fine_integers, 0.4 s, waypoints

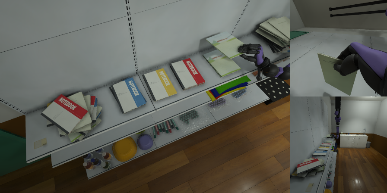R 464 -154 181, 71 -71 -4, 12 6 99, 0, tips 15 38 122, 21 55 121, 4 52 122, -12 49 119, -28 51 107. Base. Camera 1151 260 815, -14 -48 -87, -93 36 -5
46430,-15425,18085,14669,7235,5026,40,1522,3812,12183,2068,5483,12105,395,5220,12235,-1234,4931,11861,-2783,5144,10651,0,0,0

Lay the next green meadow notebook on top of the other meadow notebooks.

46443,-15483,18130,14635,7231,5016,0,1296,5760,11328,2005,4188,11614,442,4628,11959,-1190,4767,11800,-2772,5177,10679,-3489,-12,-20
